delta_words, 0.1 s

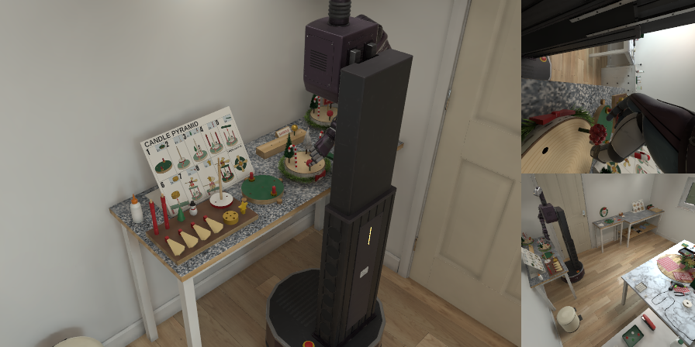R 195 1066 1639, -60 77 20, -31 1 -95, 30, tips 13 10 105, 13 68 105, 5 37 62, -9 34 55, -18 33 50. Base. Camera 1949, -1 57 82, 100 1 0

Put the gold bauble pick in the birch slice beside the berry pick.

R right 15 up 34 away 2 cw 3 open 1t500499500i500500500m500500500r500500500l500500500 B500500500
